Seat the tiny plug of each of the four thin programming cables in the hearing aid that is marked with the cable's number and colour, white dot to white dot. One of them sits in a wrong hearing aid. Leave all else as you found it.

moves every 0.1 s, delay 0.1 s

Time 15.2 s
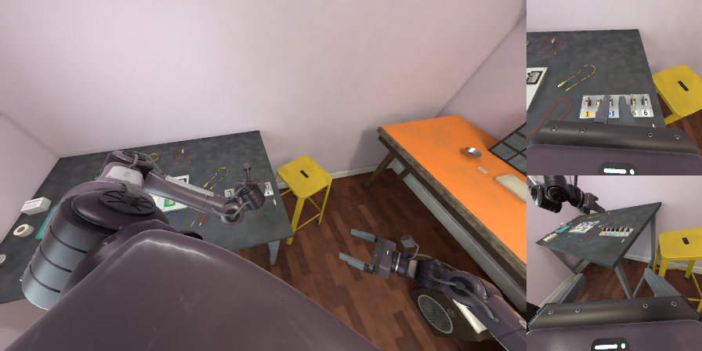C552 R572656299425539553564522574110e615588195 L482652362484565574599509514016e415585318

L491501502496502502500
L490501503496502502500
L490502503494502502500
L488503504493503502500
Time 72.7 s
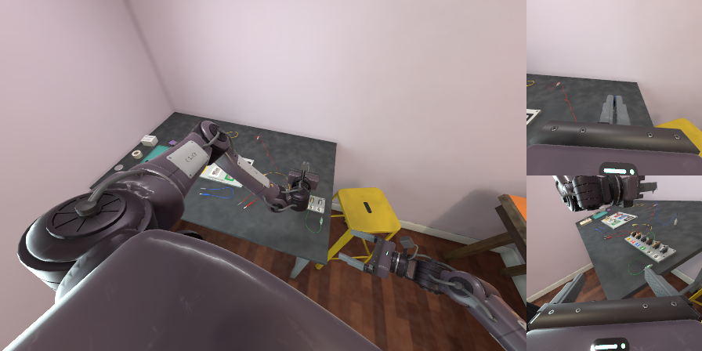C552 R572657299425539553564522574110e615588195 L545643375529522593596500470004e463576335

L489539474504500499500
L492540482504499499500
L495538489503499499500
L496536493502500499500e500537478
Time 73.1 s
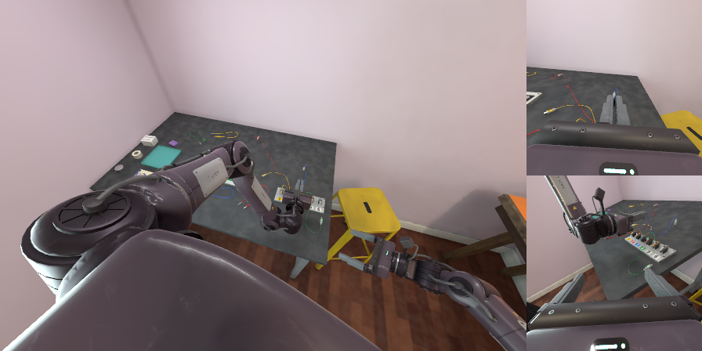C552 R572657299425539553564522574110e614588195 L542660366529515595596500471004e478584328

L497530496e494535479
L497522497501500500500e493528481
L498514498e494519486
L499508499e495512491
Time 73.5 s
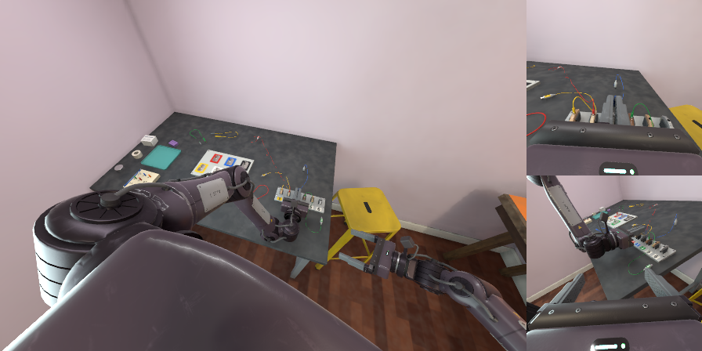C552 R572656299425539553564522574110e615588195 L541672364529513595596500471004e477598319

L499504500e496507495
Le497505496
hold
hold
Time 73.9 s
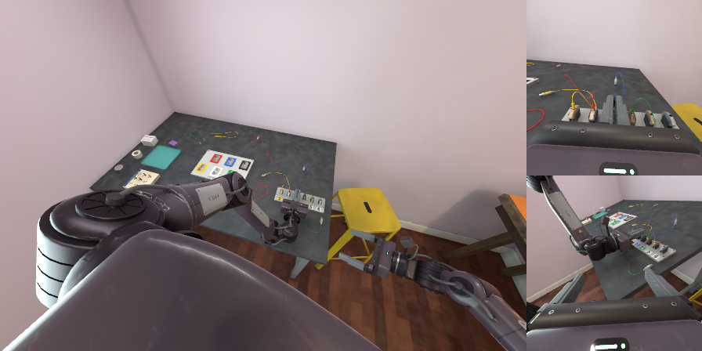C552 R572656299425539553564522574110e614588195 L541674365529513595596500471004e476602316

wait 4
L498499499
hold
hold
hold
L498500499
L498502499e497506495
L498503499e496508493
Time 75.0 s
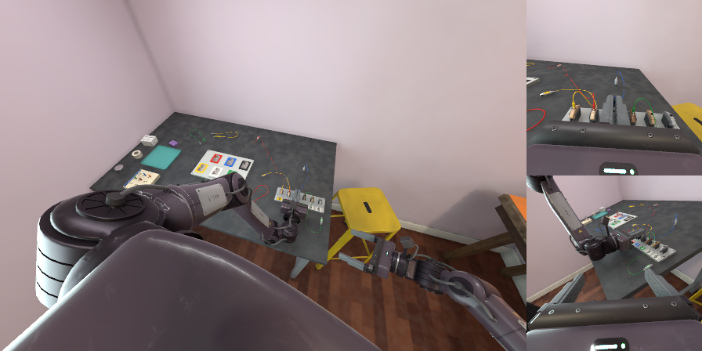C552 R572657299425539553564522574110e614588195 L541675364529513595596500471004e476602316

L498503499e497507494
L498503499e498506495
L498505499e497506495
L498505499e497506494
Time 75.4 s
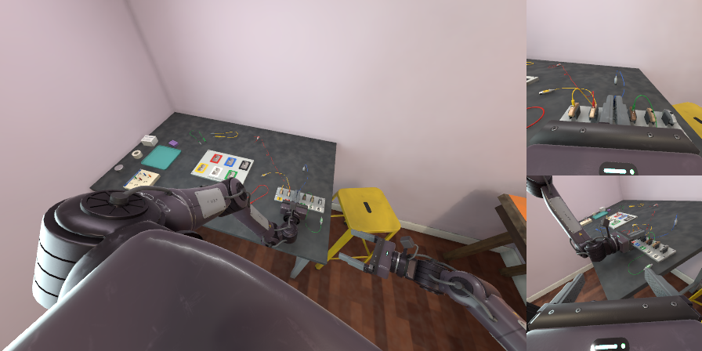C552 R572657299425539553564522574110e614588195 L541676365529512595596500471004e474605313

L498505499e497506494
L498506499e497506494
L498506500e498505495
Le497504496
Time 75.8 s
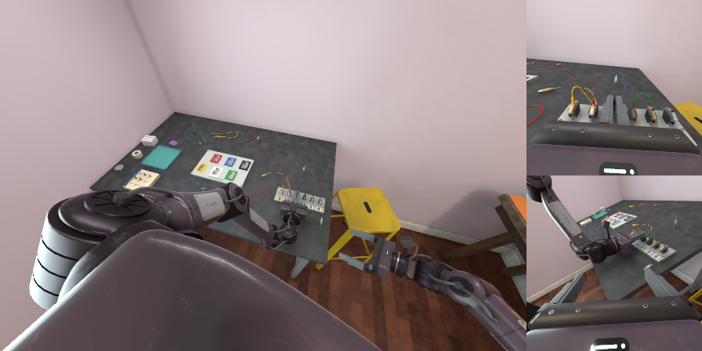C552 R572656299425539553564522574110e615588196 L541677365529511595596500471004e474608311

hold
L498503500
L498501500
hold
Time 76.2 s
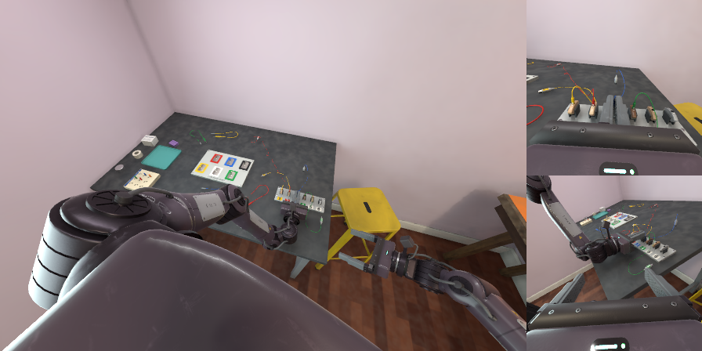C552 R572657299425539553564522574110e615588196 L541677365529512595596500471004e474609310

L498500500
hold
hold
L498500500500500500512
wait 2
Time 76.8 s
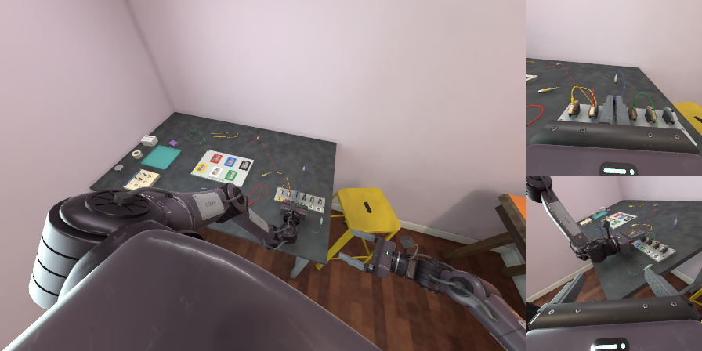C552 R572656299425539553564522574110e615588195 L541677365529512595596500471004e473608310

hold
hold
hold
L499499498
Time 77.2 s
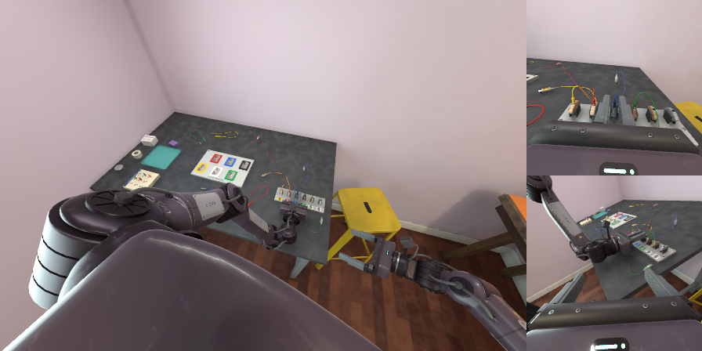C552 R572656299425539553564522574110e615588195 L541677364529513595596500471016e473608310

L497497493
L495496488
L495493487499500500500
L495489487497500501500
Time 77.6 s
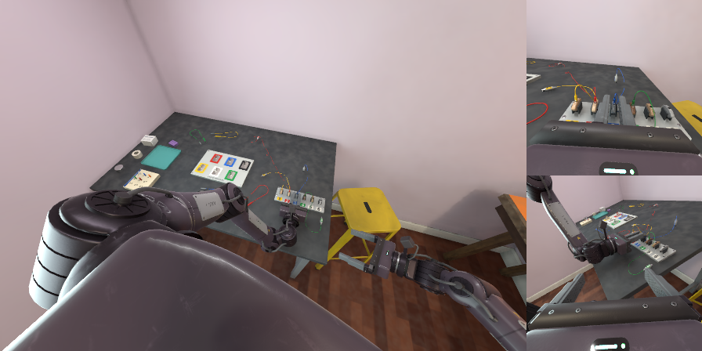C552 R572656299425539553564522574110e615588195 L540676361529513595596500471016e473608310

L495480488492500503500
L495471488487500504514
L495465488485500504500
L495463488484500505540
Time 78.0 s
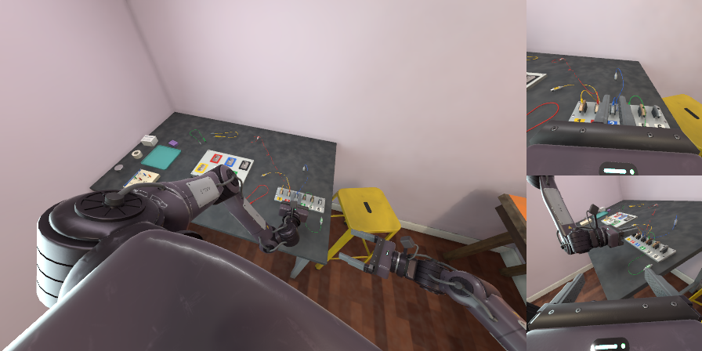C552 R572656299425539553564522574110e614588195 L538666355528529591595500470016e469600320

L495462487483500505540
L496463487485500504535
L497474492491500502500
L498488497496500501500
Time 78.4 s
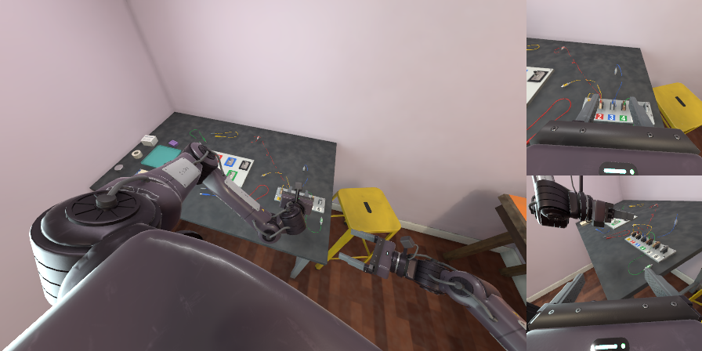C552 R572656299425539553564522574110e615588195 L537651350526551582595500470056e454589329

hold
hold
hold
hold
hold
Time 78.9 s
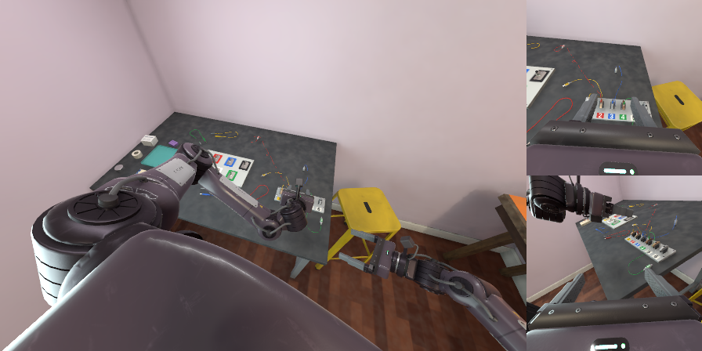C552 R572656299425539553564522574110e615588195 L536649350525553581595500470060e450589329

hold
hold
hold
L499500498
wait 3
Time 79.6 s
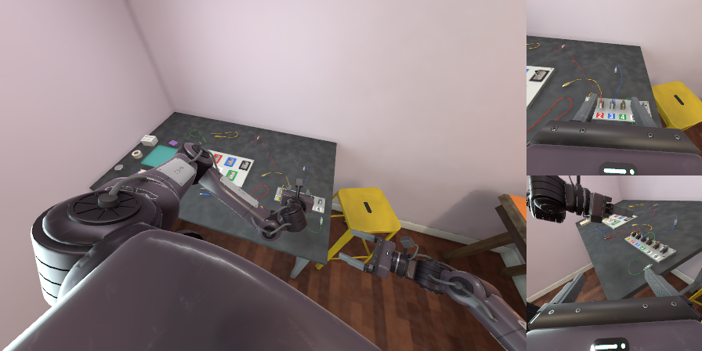C552 R572656299425539553564522574110e615588195 L537650350525553581595500470060e450589329

hold
hold
hold
hold
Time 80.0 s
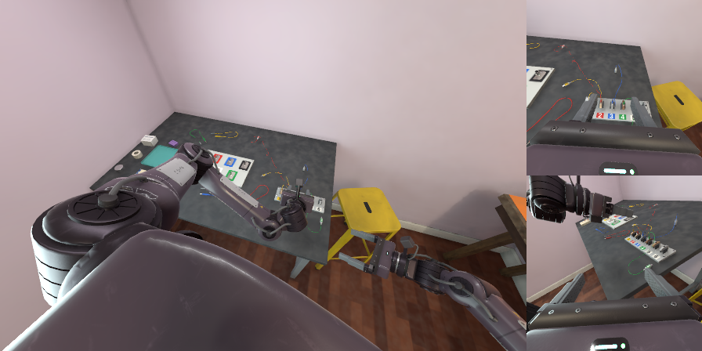C552 R572656299425539553564522574110e615588195 L537650350525553581595500470060e450589329

hold
hold
hold
hold
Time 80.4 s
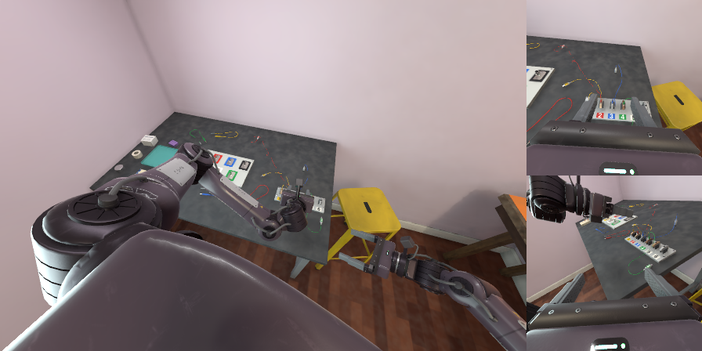C552 R572656299425539553564522574110e615588195 L537650350525553581595500470060e450589329

done
